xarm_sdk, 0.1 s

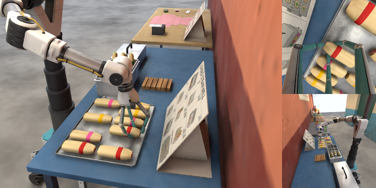R 685 -254 25, 17 5 -98, -95 -24 -17, 45, tips 0 -26 198, 28 13 199, -27 13 199. Base. Camera 1107 -1009 689, -41 77 -49, 89 46 -1
arm.set_servo_cartesian([685.2, -254.2, 25.3, -170.0, 0.2, -75.7])
arm.set_gripper_position(220)
arm.move_thumb(0.0, -26.2, 198.0)
arm.move_index(27.7, 13.3, 198.8)
arm.move_middle(-27.3, 13.2, 198.9)
base.move(0.0, 0.0, 0.0)

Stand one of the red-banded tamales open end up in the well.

arm.set_servo_cartesian([685.2, -254.1, 25.5, -170.0, 0.2, -75.7])
arm.set_gripper_position(225)
arm.move_thumb(0.0, -29.9, 199.4)
arm.move_index(25.4, 15.8, 199.5)
arm.move_middle(-25.0, 15.7, 199.7)
base.move(0.0, 0.1, 0.0)
